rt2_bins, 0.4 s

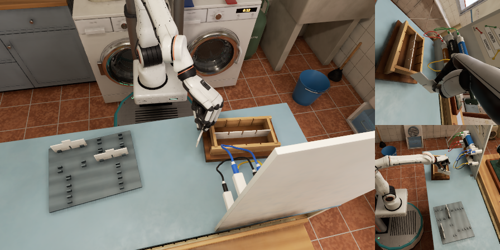R 579 176 993, 43 -15 -89, 49 87 9, 0, tips 21 57 176, 23 77 178, 9 62 91, -14 59 82, -30 56 78. Camera 1043 23 1733, -54 11 -84, 13 99 5

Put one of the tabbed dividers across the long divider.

0 120 204 124 130 127 165 255 128 128 128 128 128 128 128 128 128 128 128 128 128 128 128
